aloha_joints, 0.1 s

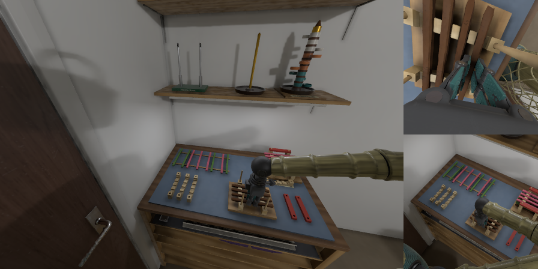R joints 120 66 45 133 -93 -70 -10, 523 -305 64, 0 0 -100, -95 30 0, 13. Torso joints 671. Base. Camera 140 -11 694, 86 -9 -51, -11 -99 0
[2.101, 1.152, 0.782, 2.322, -1.619, -1.220, -0.172, 0.12, 0.671, 0.000, 0.000, 0.000]

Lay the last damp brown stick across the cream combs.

[2.094, 1.150, 0.776, 2.320, -1.630, -1.210, -0.170, 0.11, 0.671, 0.000, 0.000, 0.000]
